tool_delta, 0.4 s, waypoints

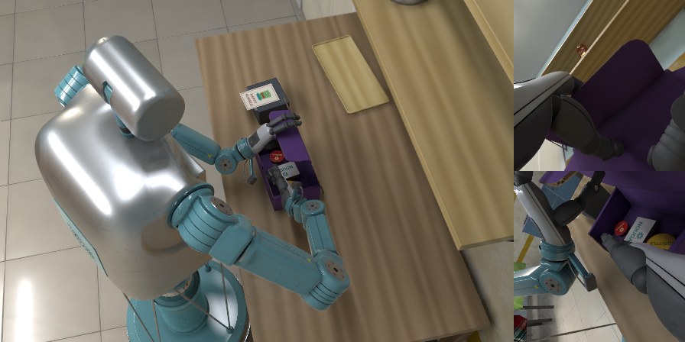R -53 1414 830, -96 12 25, 27 56 78, 27, tips 56 104 74, 27 143 97, 3 147 108. L 64 1326 963, 95 10 30, -10 99 -3, 66, tips 15 -4 124, 20 -81 126, 5 -88 125. Base. Camera 1543, -3 85 53, 100 3 0

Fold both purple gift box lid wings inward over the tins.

R516483478491504499502t500500501i500501500m502505495 L489492482493508487505t500501500i501492499m499498500 B500499501
